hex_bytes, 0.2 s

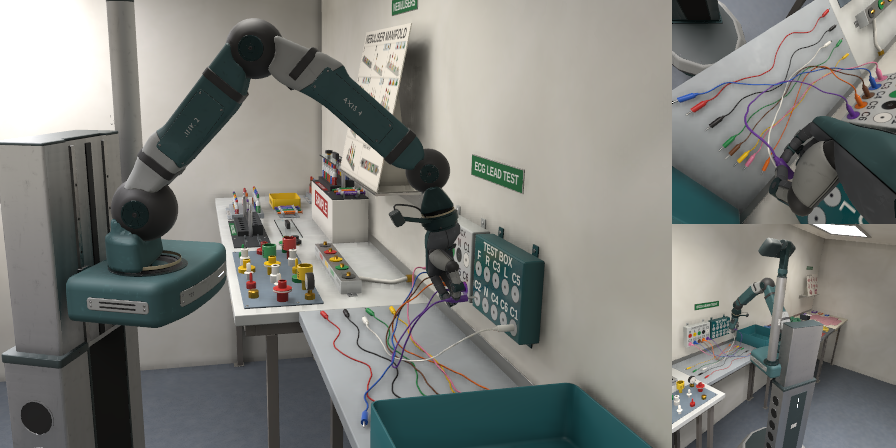R 214 395 1133, 36 72 -59, -3 64 77, 0, tips 17 35 106, 19 56 108, 7 45 63. Base. Camera 575, 0 22 98, 100 0 0

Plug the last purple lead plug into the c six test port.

7039618E97DA7836EEFFF800800800800800800800800800800800800
